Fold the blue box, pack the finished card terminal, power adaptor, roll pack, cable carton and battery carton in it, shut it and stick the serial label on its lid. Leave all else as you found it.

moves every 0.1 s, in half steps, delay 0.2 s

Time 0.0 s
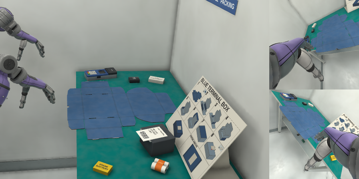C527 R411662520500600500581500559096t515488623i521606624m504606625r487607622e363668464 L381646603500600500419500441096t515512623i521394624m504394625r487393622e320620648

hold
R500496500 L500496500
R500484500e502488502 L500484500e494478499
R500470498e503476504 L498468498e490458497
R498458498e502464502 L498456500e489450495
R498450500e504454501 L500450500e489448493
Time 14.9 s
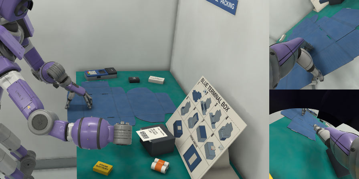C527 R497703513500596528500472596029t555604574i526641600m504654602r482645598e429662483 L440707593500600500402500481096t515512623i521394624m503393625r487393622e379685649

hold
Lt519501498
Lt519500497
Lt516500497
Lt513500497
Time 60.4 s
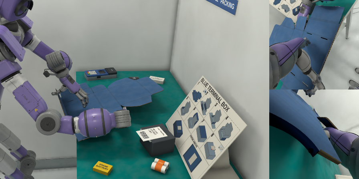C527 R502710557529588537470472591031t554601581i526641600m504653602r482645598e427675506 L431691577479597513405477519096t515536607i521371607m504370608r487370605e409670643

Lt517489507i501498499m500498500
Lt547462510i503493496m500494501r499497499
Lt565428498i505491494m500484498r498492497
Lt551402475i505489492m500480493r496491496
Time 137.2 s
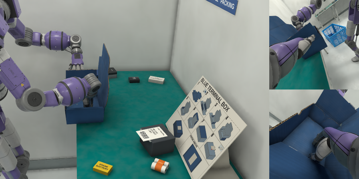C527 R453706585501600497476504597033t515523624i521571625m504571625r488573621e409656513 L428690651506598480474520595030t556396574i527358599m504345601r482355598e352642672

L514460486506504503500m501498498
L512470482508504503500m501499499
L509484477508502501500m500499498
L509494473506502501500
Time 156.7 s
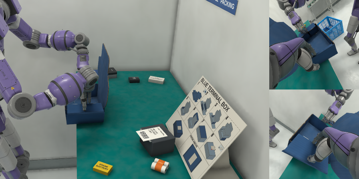C527 R453687564502600500478500598048t516513625i521578626m504574625r488572622e407652494 L438686631501600499478501597035t515478624i521427625m504428625r487428622e364645667

R498542498t503545485i499475494m500492498 Li501503500
R498548498t503540486 Li501504500
R502548488t501508497i500481496 Lm501501500
R504550481t496469512i501498502m500505503r500496500
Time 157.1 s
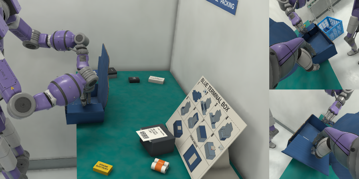C527 R452688566501600504478497597000t519555612i520571623m504565621r488574622e406653495 L438686631501600499477502597036t515478624i521426626m504428625r487428622e364645667

R503554479i501499503m500506504 Li500506499
R503556479t497474509i501499504m500507505 Li500506499
R504502499500500500500t497475507i500498503m499508505 L506502499i500506499
Rt497472507i500497503m499509506 Li500506499
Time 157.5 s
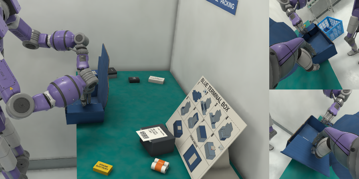C527 R452688566501600507478494597011t517542619i521571625m504566623r488570622e405653494 L438687631501600499477502597034t515478624i521427626m504429625r487428622e364645667

R504510501t498474505
Rt496475504i500500499m500499499 Lm499498501
Rt496473504m500496498
R501508494496500501500t495471503i500503499m500498498r500502500 Li499505499m500499500
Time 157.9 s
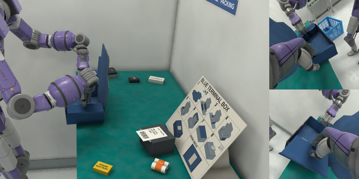C527 R452687567501600508478493597022t517533622i521568627m504573628r488570622e406653495 L438686631501600499478502597034t515478624i522428626m504429625r487428622e364645667

R501494490494500503500t495464501i500508499m500505499r500507500
R498484486497498504500t497462498i500513500m500512500r500513500
R498482486503498506500t500483498i500513500m500513500r500513500 Lm500499501
R501488480509500505500t502506500
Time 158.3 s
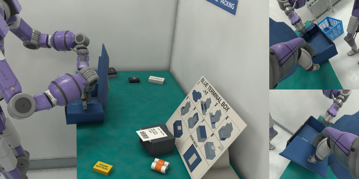C527 R452685565500600505477495597062t513499624i521576625m504576625r488576622e407652494 L439686631501600499478501597033t515478624i521430625m504429625r487428622e364645667

R506498467515500504500t502515501
R509502460519500506500t501514501
R507508463521500505500t501507500 Li500499500
R504512471523500505500 Li500496500
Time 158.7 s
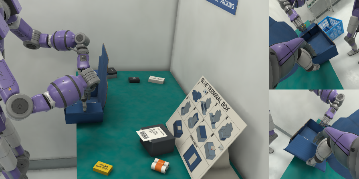C527 R453683559496599515478485596063t515506624i521584626m504584626r488585622e404652489 L439686631501600499478501597032t515478624i521433625m504429625r487428622e364645667

R501522480523500507500 Li500496501
R502530486523500507500
R501530492523500505500 Lm499500500
R498524500517500504500
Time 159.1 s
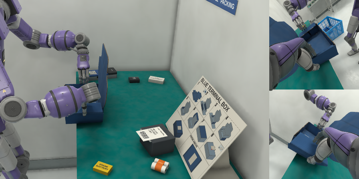C527 R454688554491593535479464591060t515509624i521584626m504584626r488585622e400653488 L439686631501600499478501597034t515478624i521429626m504429625r487428622e364645667

R495516511508500503500
R496508517 Lm500499500
R496504519
R496504519498500500500
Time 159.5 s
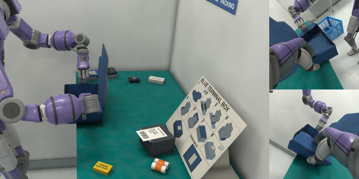C527 R453690557490591541479458588060t515509624i521584626m504584626r488585622e399655490 L439686631501600499478501597034t515478624i521429626m504429625r487428622e364645667

R496504517
R496502517496500499500
R494502519494500499500
R494502519494500499500
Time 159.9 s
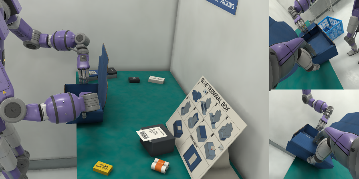C527 R453690560490592539479460589060t515509624i521584626m504584625r488585622e399656492 L439686631501600499478501597034t515478624i521429626m504429625r487428622e364645667

R494504519494500499500
R496502517494500499500t500501500 Lm501499501
R499502508496500499500
hold
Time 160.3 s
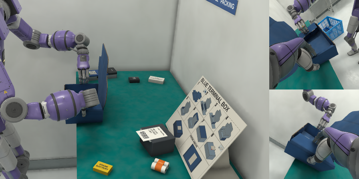C527 R452691564492594534479465591061t515509624i521584626m504585626r488585622e400656493 L439686631501600499478501597034t515478624i521429626m504429625r487428622e364645667

hold
R498500500 L498502500m500499501
hold
R498502502
R495502507496502501500
R493502511494504499500t499502501
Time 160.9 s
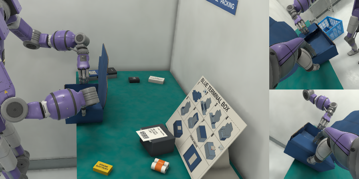C527 R451691564492594534479465591061t515509624i521584626m504585626r488585622e400656493 L439686631501600499477501597034t515478624i521429626m504429625r487428622e364645667

R495500509494504497500
R497502504494502499500 Lm499499501
R498504502492500499500t501502500
R500506502490500497500
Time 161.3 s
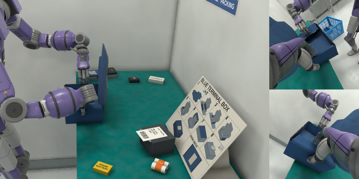C527 R450691566493595529481470593060t514509625i521584626m504585626r488585622e399656493 L439686631501600499477501597034t515478624i521429626m504429626r487428622e364645667

R500508500490500497500
R500512498490500497500 Lm500498500
R502514498490500497500t501500499
R502514498492500499500
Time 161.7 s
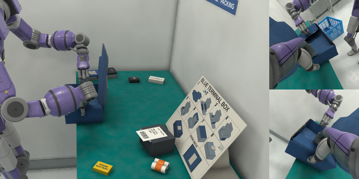C527 R450693565495598522480478595059t515510625i521584626m504585626r488585622e400656493 L438686631501600499478501597034t515478624i521429626m504429626r487428622e364645667

Rt500499500
R500506498498500500500
Rm500498500
Lm501499501
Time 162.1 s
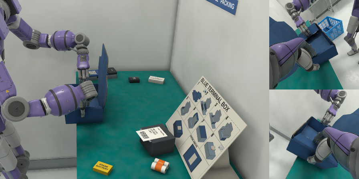C527 R451695565496598518480481596061t515510624i521585626m504586625r488585622e400656493 L438686631501600499478501597034t515478624i521429626m504428625r487428622e364645667

R500506500498500500500t500503500i500501500m501500500r500497500
R500508500494500499500t500508500r500495500
R500512500490500499500t500502500i500498500m500499500
R500516498490500499500t500504500i500495500m500497500
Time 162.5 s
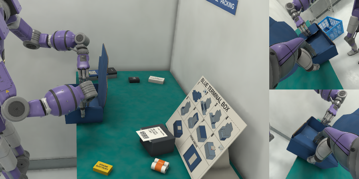C527 R451695565496598517480483596059t515512625i521585626m504586625r488582622e400656493 L439686631501600499477501597034t515478624i521429626m504429625r487428622e364645667

R499518496490500497500r500499500
R501516496488500498500t500505499i500494500m500495500
R501514496490500499500i500494500r500499500 L500502500500500500500m500499501
R502512498490500499500t500504500i500494500m500495500
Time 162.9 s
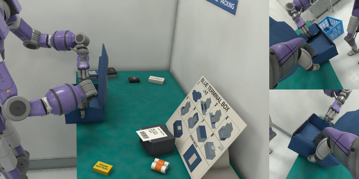C527 R451698565498599510480490597053t515516625i521583626m504584625r487581622e401655494 L439686631501600499477502597034t515478624i521429626m504429625r487428622e364645667

R500510500492500497500t500503500i500494500m500496500r500499500 Lm499499501
R500506500t500503500i500494500m500496500r500499500
R500502500498500500500t500504499i500494499m500496499
Rt500504499i500494499m500496499r500499500
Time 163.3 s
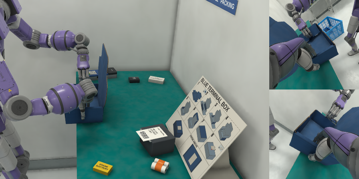C527 R451700564499600504480495598043t515521624i521578626m504579625r487580622e402655495 L438686631501600498478502597034t515478624i521429626m504429625r487428622e364645667

Rt500504500m500496500 Lm500498500
R502502498t500503500r500499500
R501506496498500498500i500496500
R501510492t500503500i500495500m500497500r500498500
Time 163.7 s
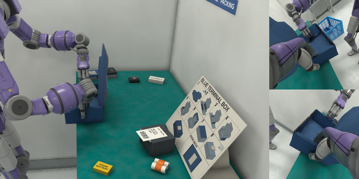C527 R451700564498600504479496598036t516525624i521575625m504575625r488579622e402655495 L438686631501600499478502597034t515478624i521429626m504429625r487428622e364645667

R501512492496500501500
R503514496496500501500t500503500i500496500m500497500
R502516498496500499500t500504499i500495499m500497499r500498499
R500516498t500505499i500495499m500496500
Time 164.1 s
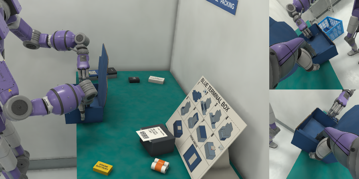C527 R451703563499600501480499598029t516528624i521571625m504572625r488577622e402655495 L438686631501600499478502597034t515478624i521429626m504428625r487428622e364645667

R500516500498500500500t499495501i500499500m500498500r500493500
R500516500498500500500
R502510500498500498500i500501501
R500504500
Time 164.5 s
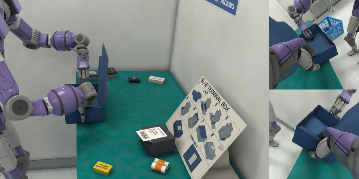C527 R451706563499600499480500598028t515526624i521570625m504570625r488572622e402656496 L438686631501600499478502597034t515478624i521429626m504428625r487428622e364645667

Lm500499501
Ri499500500m500500501
Rt500503500i499499500m500501501r500497500
R500498498t500506500i500499500m500501500r500495500
R499496496502500500500r500495500 Lm499499501
